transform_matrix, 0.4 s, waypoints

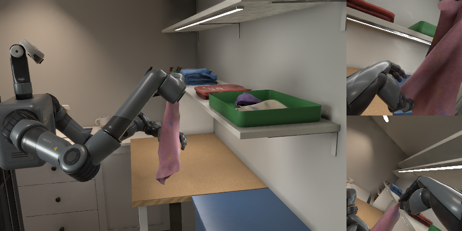R 623 -137 1278, 21 74 -64, 19 61 77, 0, tips 14 42 123, 24 49 124, 6 48 124, -13 48 121. L 626 -89 1053, 17 -81 -56, -98 -10 -15, 58, tips 17 -9 123, 27 -84 125, 6 -84 124, -16 -84 121. Base. Camera 399 -1322 1463, 18 96 -22, 98 -19 -4
right matrix: -0.960 0.186 0.210 0.623 0.280 0.613 0.739 -0.137 0.009 0.768 -0.640 1.278; gripper: 0.000; thumb: 0.014 0.042 0.123; index: 0.024 0.049 0.124; middle: 0.006 0.048 0.124; ring: -0.013 0.048 0.121
left matrix: -0.062 -0.983 0.171 0.626 -0.580 -0.104 -0.808 -0.089 0.812 -0.149 -0.564 1.053; gripper: 0.058; thumb: 0.017 -0.009 0.123; index: 0.027 -0.084 0.125; middle: 0.006 -0.084 0.124; ring: -0.016 -0.084 0.121
base: 0.000 0.000 0.000

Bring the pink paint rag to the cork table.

right matrix: -0.956 0.195 0.219 0.623 0.293 0.612 0.735 -0.137 0.009 0.767 -0.642 1.278; thumb: 0.021 0.072 0.108; index: 0.022 0.030 0.115; middle: 0.006 0.039 0.120; ring: -0.013 0.049 0.121
left matrix: -0.065 -0.982 0.177 0.626 -0.592 -0.105 -0.799 -0.093 0.803 -0.156 -0.575 1.051; gripper: 0.047; thumb: 0.017 -0.015 0.123; index: 0.027 -0.079 0.125; middle: 0.006 -0.079 0.124; ring: -0.016 -0.079 0.121
